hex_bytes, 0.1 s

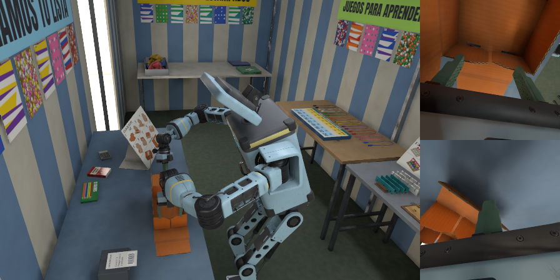R -223 993 1469, 8 92 -38, 41 31 86, 0. L -150 956 1076, -1 100 -1, 98 1 20, 86. Base. Camera 1041, 2 46 89, 100 -4 0

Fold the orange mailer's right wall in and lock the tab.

7AD7877E48227E07B2FFF800800800800800800378800800800
